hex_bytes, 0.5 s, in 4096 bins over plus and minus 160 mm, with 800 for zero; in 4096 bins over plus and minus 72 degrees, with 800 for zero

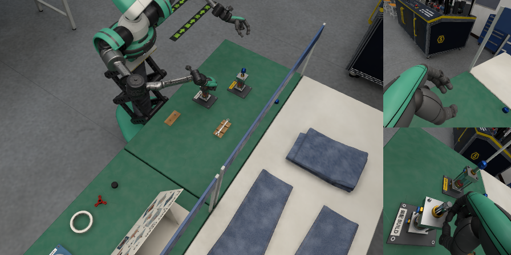R 118 1447 1213, -1 100 0, 81 1 59, 0, tips 18 35 106, 19 56 108, 7 44 67, -10 42 60, -22 40 54. L 351 1304 1550, 42 67 -61, -82 -1 -58, 30, tips 15 -24 124, 24 -69 125, 6 -70 125, -10 -40 66, -21 -40 59. Base. Camera 1574, 1 84 55, 100 -2 0

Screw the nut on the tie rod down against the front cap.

8037D080B7FE805CBEFFF81082C7E88107DA7DF80180E7D88008008007FA80D7F5800800800800800800AF0800800800800800800800800800800800800800800800800800800
